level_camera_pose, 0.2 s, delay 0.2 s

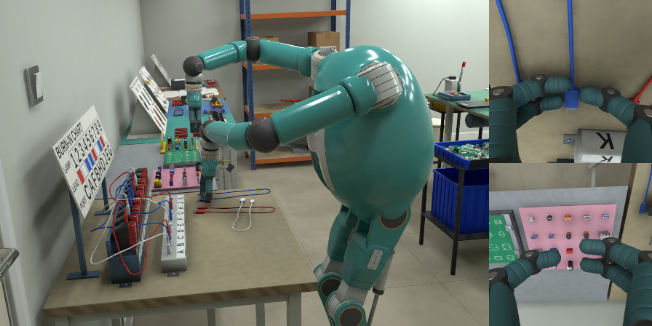R -194 408 1783, -3 100 -1, 14 -1 -99, 19, tips 0 -19 130, 12 17 131, -12 18 131. L -148 588 1551, -12 99 -2, 15 0 -99, 12, tips 0 18 129, 12 -8 130, -12 -15 131. Base. Camera 587, -1 29 96, 100 4 0
R452602696497600499514499401019t500500500i500500500m500500500 L463647638488599498515500401012t500500500i500500500m500500500 B500500500

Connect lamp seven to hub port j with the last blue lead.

R451602696497600499514499401019 L463647637488599498515500401000t500490496i500506498m500507497
